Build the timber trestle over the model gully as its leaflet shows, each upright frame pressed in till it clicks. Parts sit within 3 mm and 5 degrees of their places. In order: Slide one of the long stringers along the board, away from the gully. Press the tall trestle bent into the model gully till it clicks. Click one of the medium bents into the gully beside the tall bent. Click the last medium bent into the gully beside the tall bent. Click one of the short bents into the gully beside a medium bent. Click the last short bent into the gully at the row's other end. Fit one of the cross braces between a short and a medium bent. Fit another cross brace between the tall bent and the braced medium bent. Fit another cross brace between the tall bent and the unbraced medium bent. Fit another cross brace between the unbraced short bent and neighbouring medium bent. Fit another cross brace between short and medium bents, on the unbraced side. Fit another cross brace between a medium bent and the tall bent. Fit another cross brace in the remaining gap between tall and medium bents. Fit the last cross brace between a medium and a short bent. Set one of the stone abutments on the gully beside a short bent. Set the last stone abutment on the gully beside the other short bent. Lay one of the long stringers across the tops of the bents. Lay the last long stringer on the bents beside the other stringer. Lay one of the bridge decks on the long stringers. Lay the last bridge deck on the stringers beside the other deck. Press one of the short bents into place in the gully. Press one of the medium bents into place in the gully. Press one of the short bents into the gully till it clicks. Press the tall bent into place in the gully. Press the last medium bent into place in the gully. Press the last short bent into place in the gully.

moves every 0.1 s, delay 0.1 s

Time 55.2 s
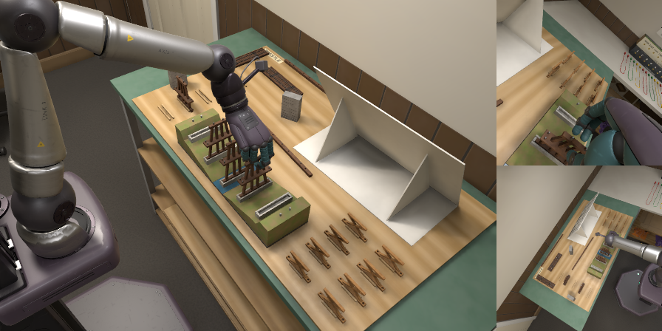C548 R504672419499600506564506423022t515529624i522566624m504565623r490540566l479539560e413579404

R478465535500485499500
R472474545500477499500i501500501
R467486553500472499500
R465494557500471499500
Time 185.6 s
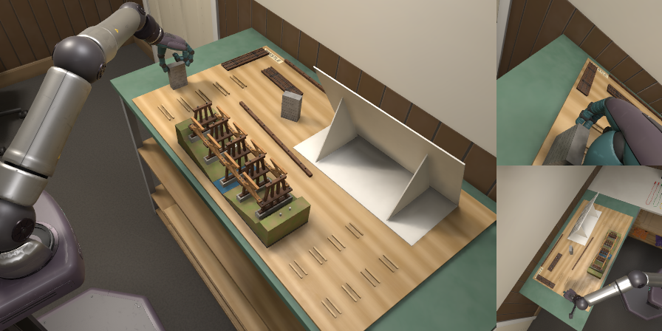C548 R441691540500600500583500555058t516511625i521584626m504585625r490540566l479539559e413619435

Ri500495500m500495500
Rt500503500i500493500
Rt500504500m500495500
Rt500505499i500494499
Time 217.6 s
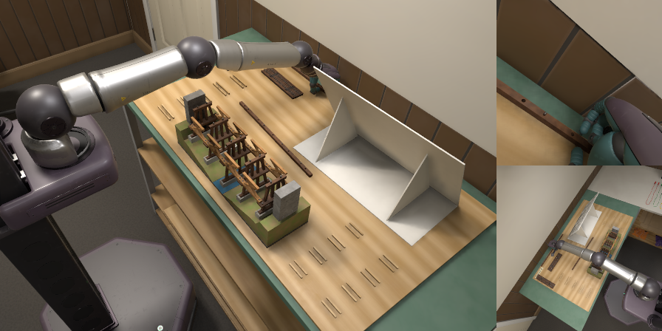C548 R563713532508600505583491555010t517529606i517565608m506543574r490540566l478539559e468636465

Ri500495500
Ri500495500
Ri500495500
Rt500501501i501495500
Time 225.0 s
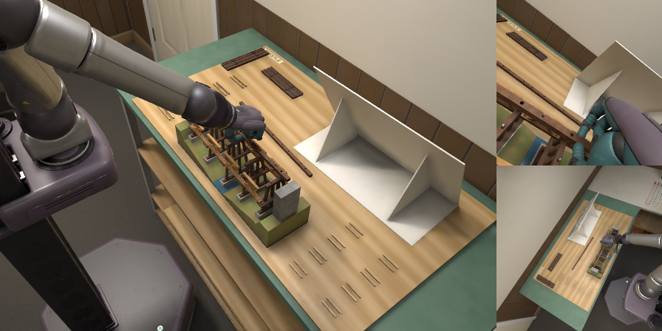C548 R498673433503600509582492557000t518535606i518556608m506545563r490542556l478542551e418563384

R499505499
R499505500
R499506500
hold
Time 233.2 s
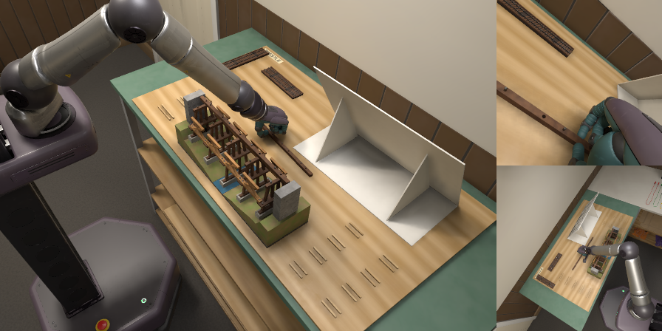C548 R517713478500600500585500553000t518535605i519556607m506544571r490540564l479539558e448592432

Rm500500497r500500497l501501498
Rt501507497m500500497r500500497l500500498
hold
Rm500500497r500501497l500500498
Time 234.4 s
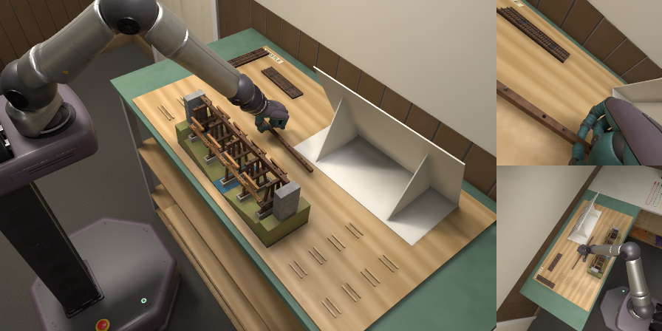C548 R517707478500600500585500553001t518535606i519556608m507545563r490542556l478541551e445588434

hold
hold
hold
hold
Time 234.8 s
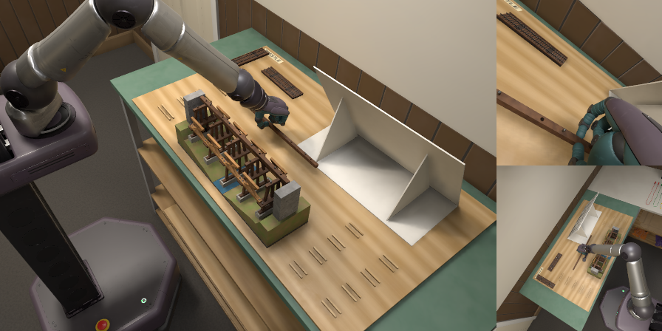C548 R517704478500600500585500553000t518535606i520556608m507545562r490543556l478541551e443586434

R499488499
R497476496
R492462489500501499500
R487453481
R480448472501501498500
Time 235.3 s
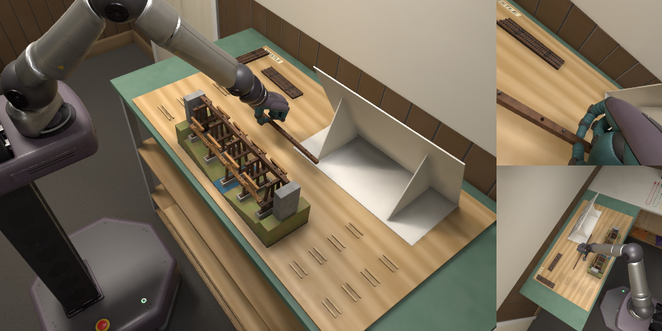C548 R516698477500600500585500553000t518535606i520556608m507545562r490543556l478541551e440582434

R476448465501501497500
R472452459502501496500
R470456456502501496500
R468460453502501496500
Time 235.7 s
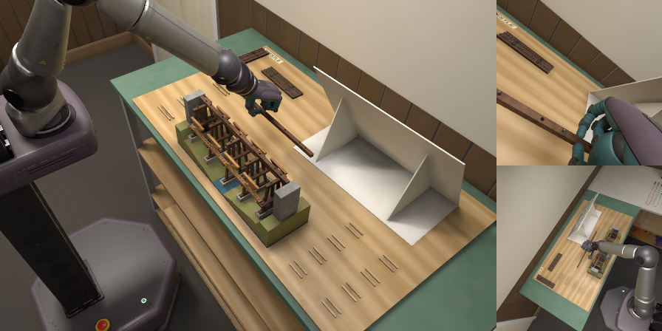C548 R509682467504600501586496552000t518535606i520556608m507545562r490543556l478541551e426571426

R466464451502501496500e444481468
R464470449502501496500e443486468
R464476448502501496500e445491467
R467487451e452499465
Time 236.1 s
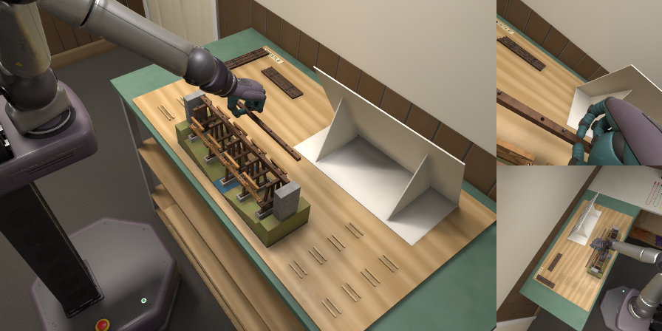C548 R499670452509600503586491550000t518535606i520556608m507545562r490543556l478541551e407564415

R471499457501501497500e463506465
R480511470501500498500e480511469
R487518482
R494515492
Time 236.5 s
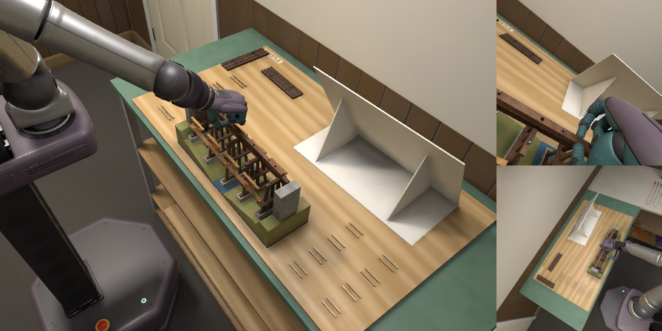C548 R489668438512599505586487549000t518535606i520556608m507545562r490543556l478541551e394565403

hold
Rt502507497i500492495l500501500
hold
hold
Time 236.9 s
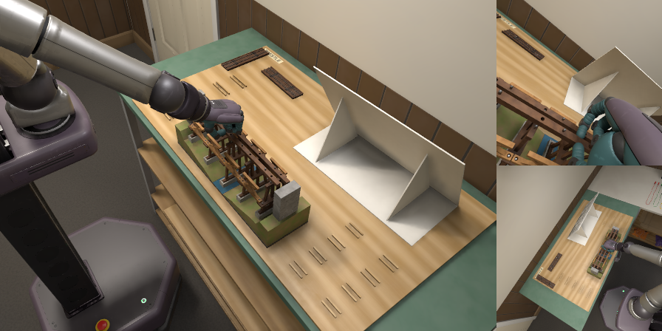C548 R488672436513599505586486550000t518535606i520556608m507545562r490543556l478542551e394567399

hold
hold
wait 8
R499500500499498500500
R500500500498496501500
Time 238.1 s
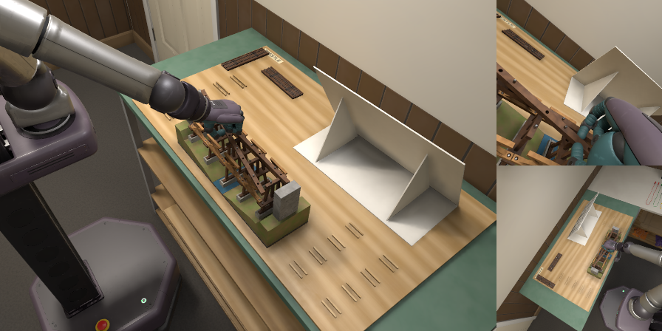C548 R488672436513599505586487550000t519535606i519555608m507545562r490543556l478542551e394567399

R500500500498494502500
R500499500498494502500
R499499500497493502500
R499499500497493502500
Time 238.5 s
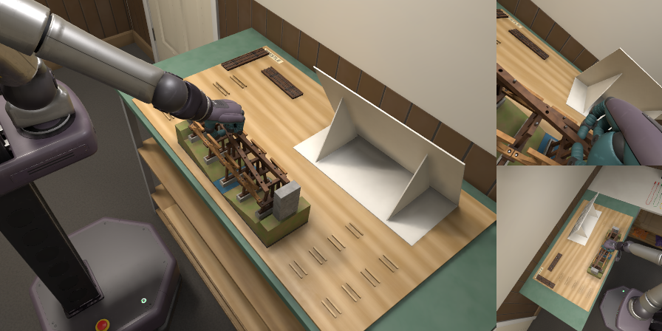C548 R488672435511599504584488553000t519535606i519555608m507545562r490543556l478542551e395567400

R499499501497493502500
R500500501498493502500
R500500500497493502500
R500500500498494502500
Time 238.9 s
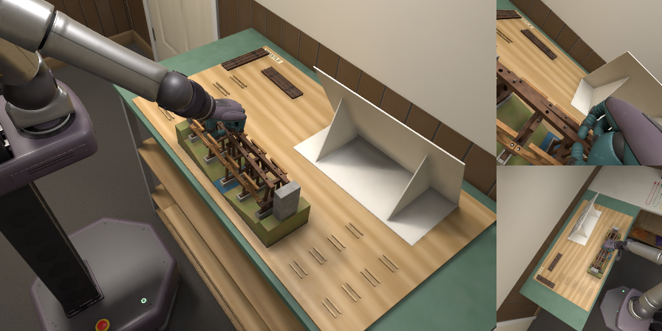C548 R488672435508600501579493561000t519535606i519555608m507545562r490543556l478542551e397566402

R499499500498496501500
hold
R499499500t500507497
hold
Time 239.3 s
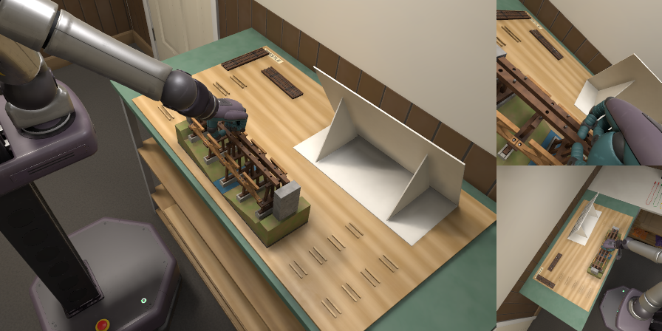C548 R488672435507600500576495565000t519535606i519555608m507545562r490543556l478542551e398566402

hold
R500502500
R500503500501500499500
R499505500
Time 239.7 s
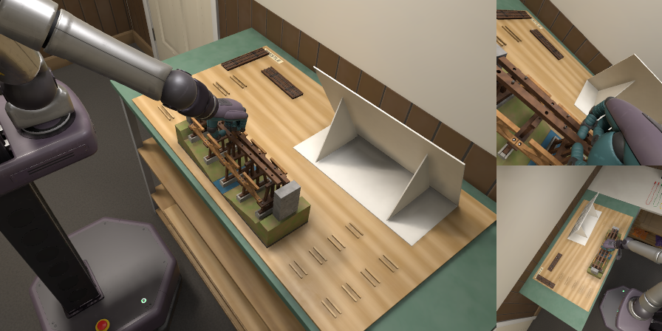C548 R488672435507600499576495565001t519535606i519555608m507545562r490543556l478542551e398566402

R499505500501500499500
R499505500501500499500
R499505501501500498500
R499505501
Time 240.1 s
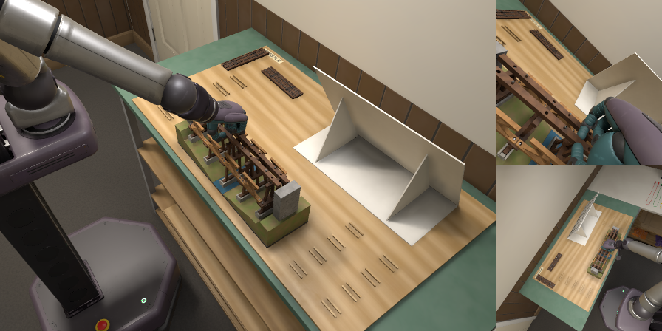C548 R488674435508600500575494565001t519535606i519555608m507545562r490543556l478542551e399568400

R499505500501500499500
R499505500
hold
hold
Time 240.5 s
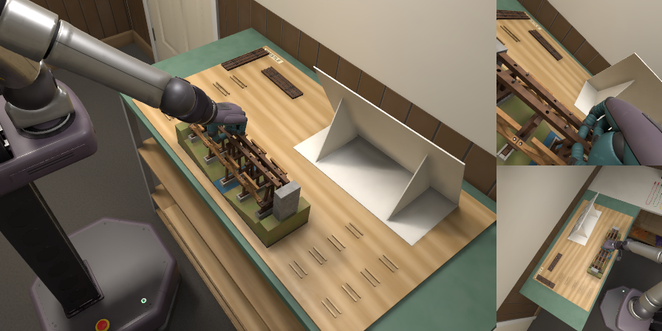C548 R488674435509600502575492565000t519535606i519555607m507545562r490543556l478542551e399569398

hold
R498501500
hold
hold
R498501500
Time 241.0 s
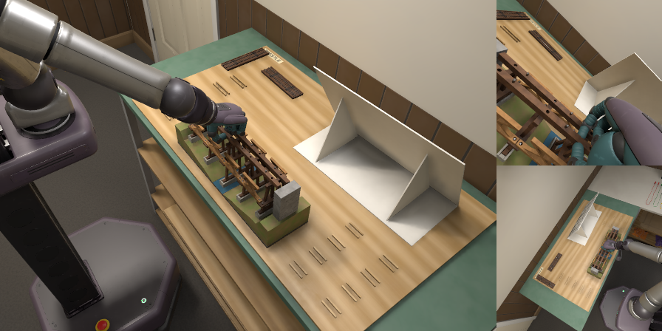C548 R488674435509600502575492565000t519535606i519555607m507545562r490543556l478542551e398569398

R497501499
hold
R498501500
R499501500
R500501501
hold
R501501502
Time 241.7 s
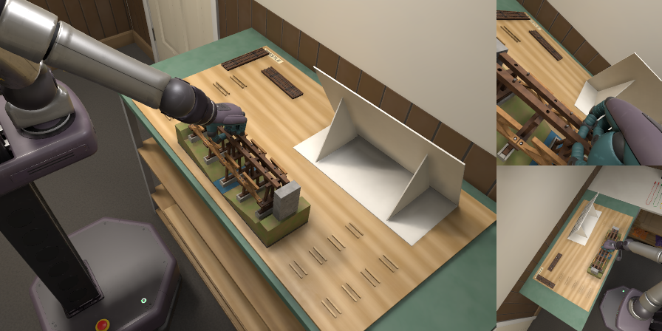C548 R488674435509600502575492565000t519535606i519555607m507545562r490543556l478542551e398569398

hold
R500501501t499506497
hold
R498502500
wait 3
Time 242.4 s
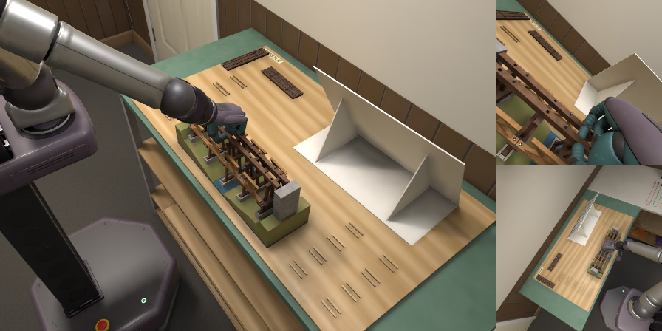C548 R488675435510600502575491565000t518535606i519555607m507545562r490543556l478542551e399569398

R499497500501500498500
R499492500502500496500
R499491500502501496500
hold
hold
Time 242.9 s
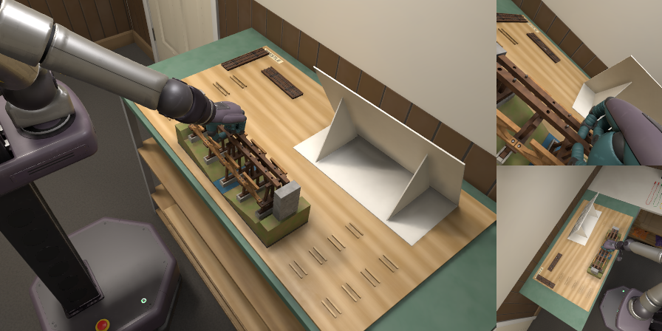C548 R488673436512599503575489565000t518535606i519555607m507545562r490543556l478542551e396570396

hold
hold
R499501501501501499500
R499501501502503499500
R499502500502505499500
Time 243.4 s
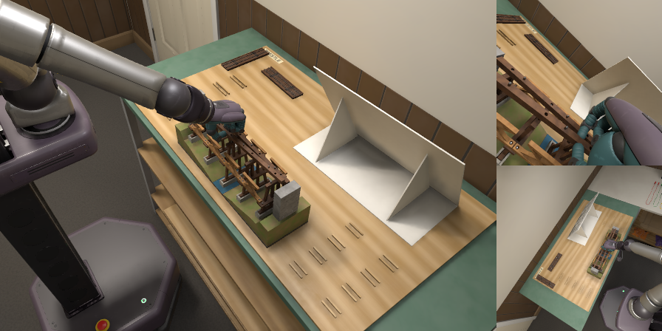C548 R488672436514599504576487564000t518535606i519555607m507545562r490543556l478542551e396570395

R499502500502505499500
R499502500
R499503500
hold
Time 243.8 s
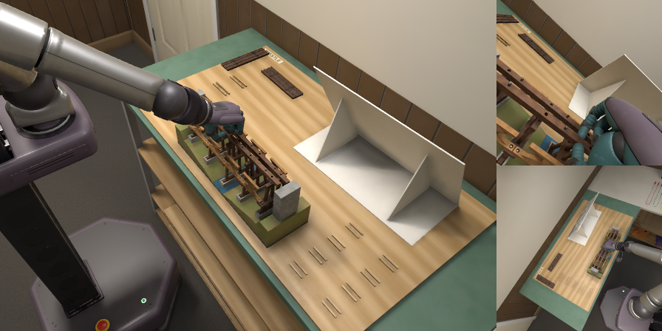C548 R488673436515599505579485560000t518535606i519555607m507545562r490543556l478542551e395571394

hold
R500500501
hold
hold
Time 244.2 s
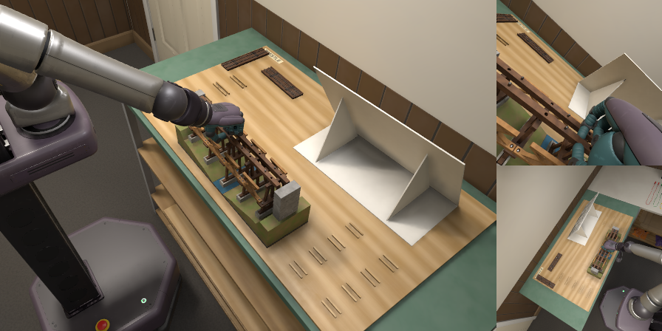C548 R488674436515599506579485560000t518535606i519555607m507545562r490543556l478542551e395572393

hold
R499500500
R499501500
R499502500
R499502500
R499502501501500499500
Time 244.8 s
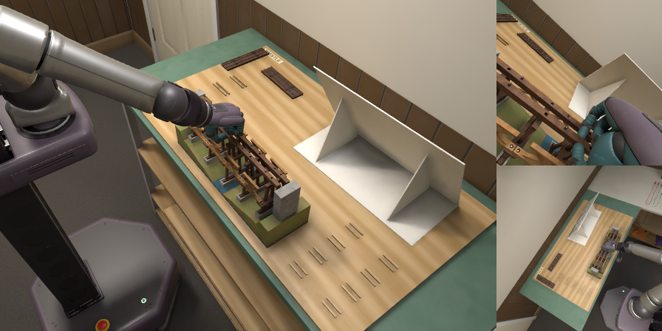C548 R488674436515599506579485560000t518535606i519555607m507545562r490543556l478542551e395572393

R499502501
R499503500502501498500
R499503500502501497500
hold
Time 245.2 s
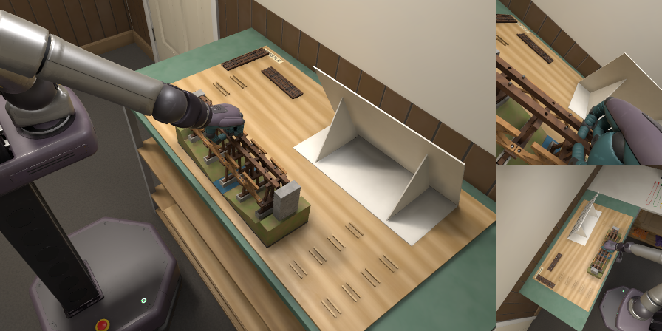C548 R488675436516598507579483559000t518535606i519555607m507545562r490543556l478542551e395573391

hold
hold
hold
Rt500505498i501495497
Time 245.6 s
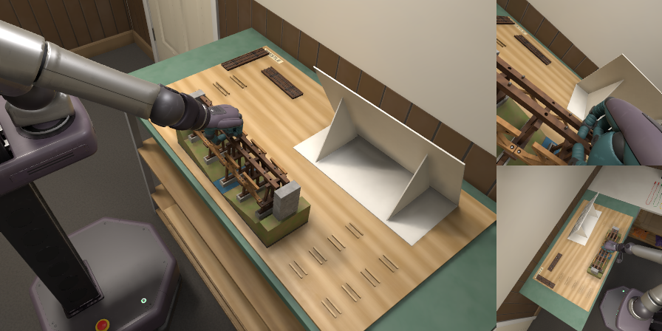C548 R488675436518598508579480558000t518535606i519555607m507545562r490543556l478542551e394575388

R500501500t500502499i500498499
Rt500499500i500501500
R500500500t500496501i500503500
hold
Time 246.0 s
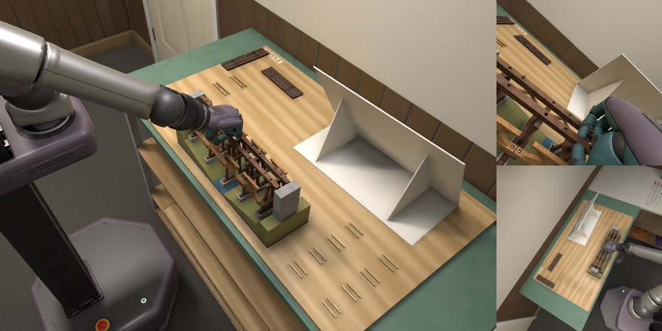C548 R488675436518598508579480559002t518534606i519556607m507545562r490543556l478542551e394575388

R500499501t500498499
Rt500501499i499502500
Ri499502501
R499499500
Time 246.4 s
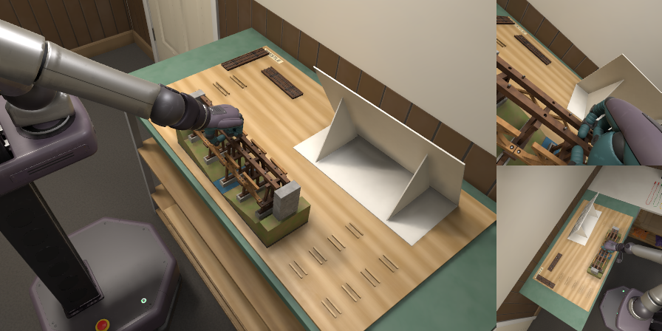C548 R488675436518598508579481559005t518531606i519558607m507545562r490543556l478542551e394575389

hold
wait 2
R500490503
R500480508500499500500
R501475522499495499500i500502500m500499504r500498504l501498503
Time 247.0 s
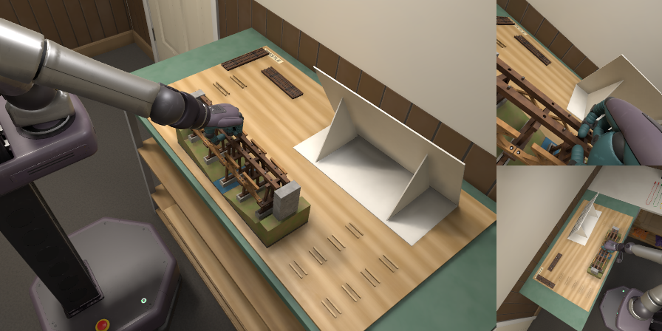C548 R488674436518598508579481559005t518532606i518559607m507545562r490543556l478542551e394575389

R502477537499490498500m500499506r500499504l500499503
R503486552499484497500m500500506r500498507l501497504
R504496561498480497500m500500506r500500504l501499505
R504504566498478496500m500500506r500501503
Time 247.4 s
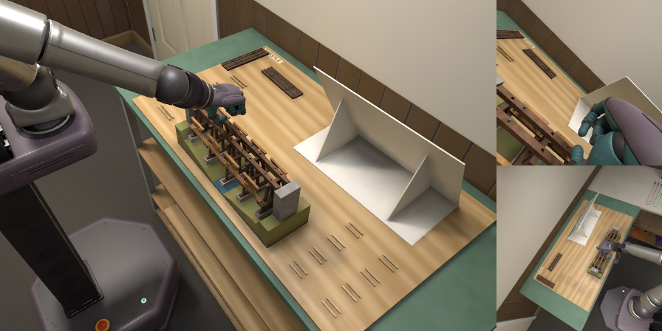C548 R489667448519598509571480568005t518532606i518561608m507544569r490541562l478539555e395571394

R504509568498478496500r500500502l500500503
R503511568499479496500
R503512568499479496500r500499501l500500501
R503513568498479496500r500499501l500500501
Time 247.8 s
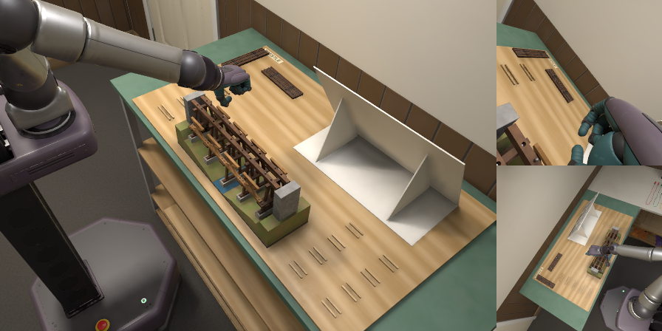C548 R491670470521597512551479583005t518532606i518561608m507544574r490541564l478539559e408574397

R503513568498479496500r500499501
R503514567498480496500r500500501
R503515567498480496500r500500501e547518534
R503517566498480497500e545519539
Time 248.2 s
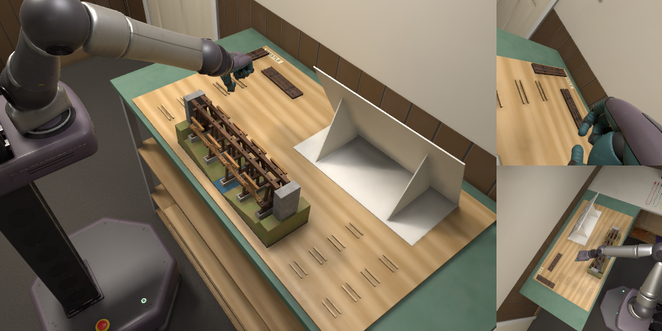C548 R493674492521597514530480593005t518532606i518561608m507544574r490540566l478539559e424579404

R503517567498480497500
R503518566497480497500
R503519566496480496500
R503520565496480496500
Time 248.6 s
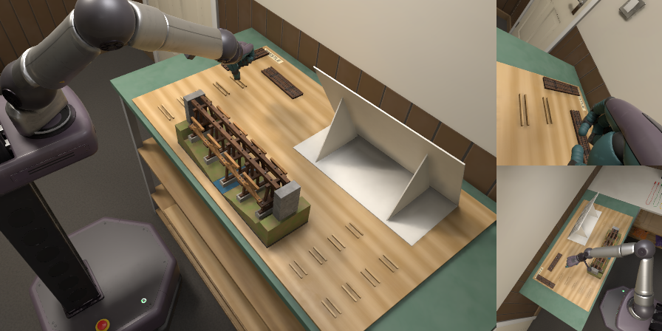C548 R494680514521596516507482598005t518532606i518561608m507544574r490540566l478539559e439586417

R503521566496480496500
R503522565496481497500
R503523565495481497500
R503524564495481497500
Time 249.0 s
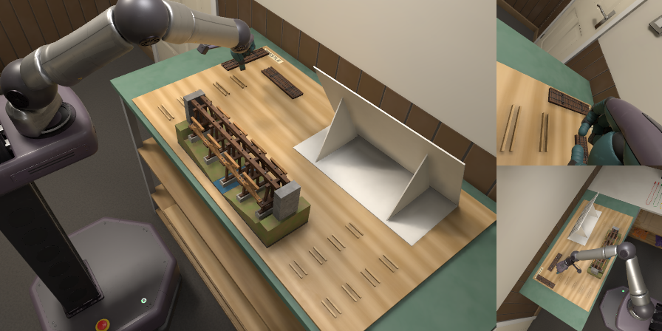C548 R496687533521596516487486598005t518532606i518561608m507544574r490540566l478539559e450595435

R503524564495481496500
R503524564496481496500
R503524564496481497500
R504524563496481497500
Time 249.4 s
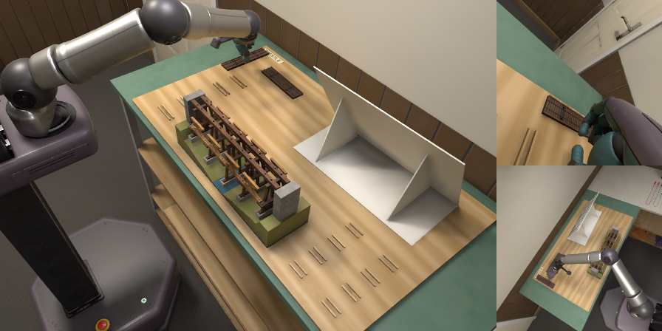C548 R498696557521597515463493593005t518532606i518561608m507544574r490540566l478539559e455607455

R503524559496482497500
R502523547497486497500
R501521533498490497500
R501514518
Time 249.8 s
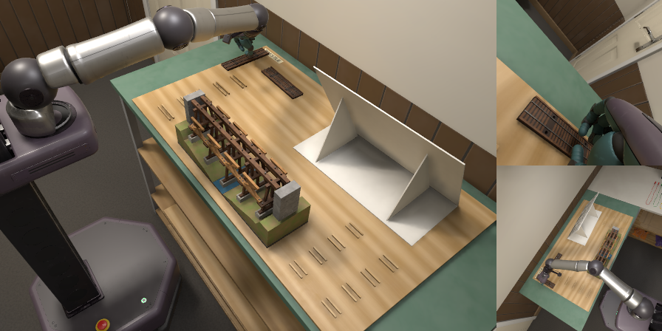C548 R499704575520597515446499584005t518532606i518561608m507544574r490540566l478539559e455625478

hold
hold
R500500499500500500500
hold
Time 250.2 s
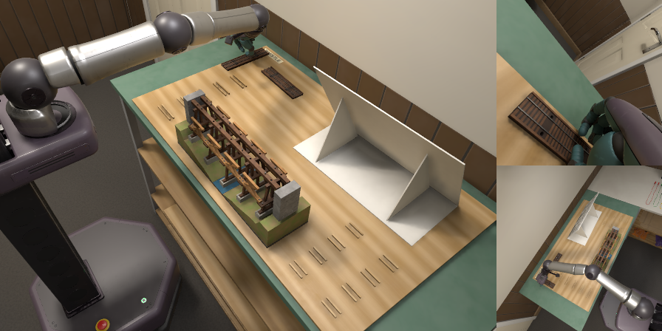C548 R499707578521597515443500582005t518532606i518561608m507544574r490540566l478539559e452631485

hold
R499499499
hold
hold
R499498498
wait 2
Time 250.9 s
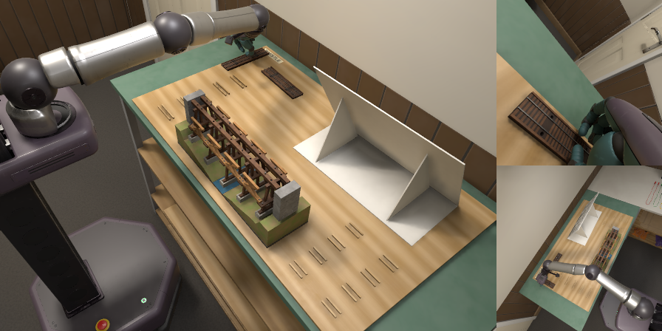C548 R499707578521597515443500582005t518532606i518561608m507544574r490540566l478539559e452632485

hold
hold
Rt499488502i498512500
Rt498484503i497518502
hold
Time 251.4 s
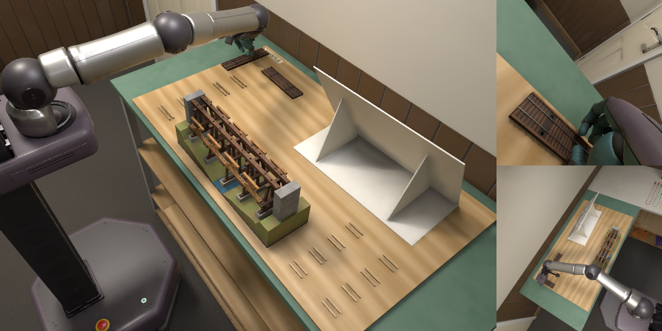C548 R499706578521597515443500582006t518532606i518562608m507544574r490540566l478539559e452631485

Rt499492501
hold
hold
R499503499
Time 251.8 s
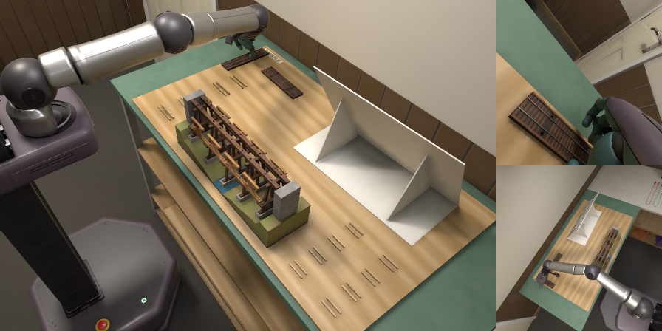C548 R499706578521597515443500582032t516514609i515579610m507544574r490540566l478539559e452631485

R498509498
R498515498500500499500
R499518498
R499515498
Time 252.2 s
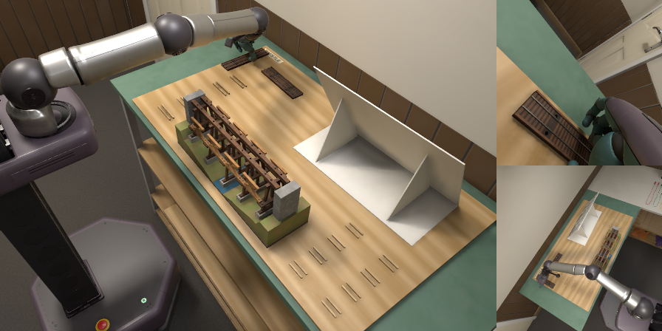C548 R499710578521597515443500582032t516514609i515579610m507544574r490540566l478539559e452633485

R499510499
hold
hold
Rt499500500i500501500
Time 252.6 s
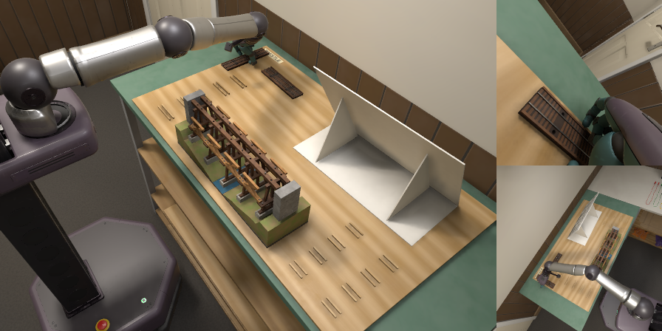C548 R499712578522597515443500582032t516514609i516579609m507544574r490540566l478539559e452635485

hold
Rt500504498i501496499
Rt501505498i501495499
hold
Rt501505499i501495500
Rt500501500i500499500
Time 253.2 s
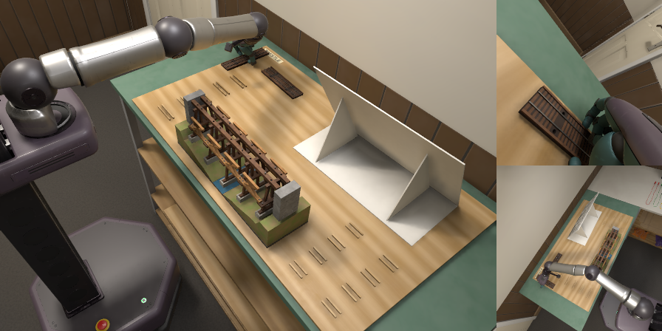C548 R499713578522597515443500582026t516518607i516575608m507544574r490540566l478539559e452635486

Rt500503499i501496499m500500499r500500499l501500499
Rt500506499i501493498m500500497r500500497l501500497
Rt500508498i501492497
Ri501492498m500500497r500500497l501500497
R499496499t501508498m500500497r500500497
